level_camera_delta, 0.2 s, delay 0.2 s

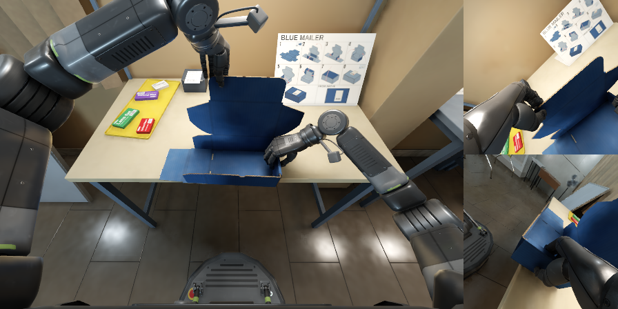R 157 517 340, -9 100 -3, -100 -9 2, 5, tips 16 40 123, 22 60 125, 4 60 124, -13 60 121, -27 60 109. L -29 262 438, 0 100 0, -18 0 -98, 0, tips 17 -45 121, 21 -58 125, 4 -57 125, -12 -56 123, -28 -55 109. Base. Head 0 49. Camera 1335, 0 80 60, 100 0 0

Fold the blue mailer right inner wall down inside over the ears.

R500507500499500480495t499505498i499493497m500499499r500499500l499499499 L501505500499500500500t501482491i499516494m500504498r500501500 B500500500
